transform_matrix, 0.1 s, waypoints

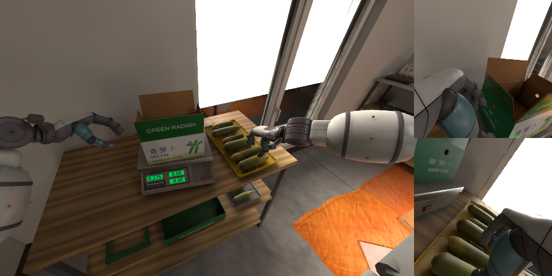R 583 -480 118, 17 0 -99, 99 -1 17, 53, tips 21 22 153, 30 94 154, 6 97 154. L 728 90 271, -16 -70 -70, -94 33 -11, 57, tips 21 -19 153, 30 -96 155, 6 -96 154. Base. Head -24 39. Camera 159 -35 651, 71 -32 -63, -41 -91 0
right matrix: 0.008 0.986 0.168 0.583 1.000 -0.007 -0.005 -0.480 -0.004 0.168 -0.986 0.118; gripper: 0.053; thumb: 0.021 0.022 0.153; index: 0.030 0.094 0.154; middle: 0.006 0.097 0.154
left matrix: -0.308 -0.938 -0.158 0.728 -0.639 0.327 -0.697 0.090 0.705 -0.114 -0.700 0.271; gripper: 0.057; thumb: 0.021 -0.019 0.153; index: 0.030 -0.096 0.155; middle: 0.006 -0.096 0.154
base: 0.000 0.000 0.000
head: -0.420 0.687

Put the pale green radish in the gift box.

right matrix: 0.007 0.998 0.057 0.585 1.000 -0.007 -0.004 -0.482 -0.003 0.057 -0.998 0.086; gripper: 0.050; thumb: 0.021 0.025 0.153; index: 0.030 0.091 0.155; middle: 0.006 0.095 0.154
left matrix: -0.307 -0.938 -0.158 0.729 -0.639 0.327 -0.697 0.090 0.706 -0.113 -0.700 0.270; thumb: 0.021 -0.019 0.154; index: 0.030 -0.096 0.154
head: -0.404 0.671
